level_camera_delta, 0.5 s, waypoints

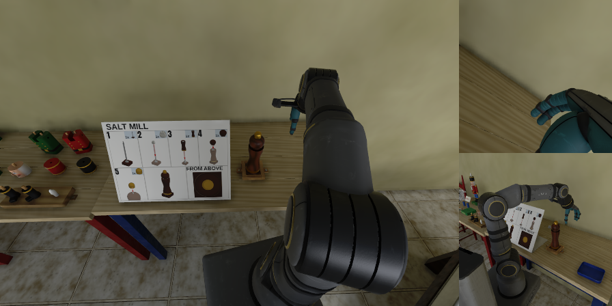R 206 382 472, 0 100 -1, 30 1 95, 59, tips 13 4 105, 20 76 105, 5 74 105. Base. Camera 1446, 0 74 67, 100 0 0

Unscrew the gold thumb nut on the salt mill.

R467495520500551500487t500507500i500492500m500493500
